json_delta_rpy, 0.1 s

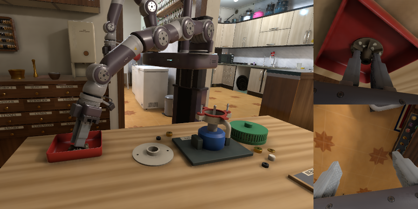R 321 -261 226, 0 0 -100, 0 100 0, 94. L 700 185 33, 37 0 -93, 1 100 0, 22. Base. Camera 870 716 305, -67 -69 -27, -72 69 3

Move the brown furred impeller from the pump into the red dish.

{"left": {"grip": 0.31}}
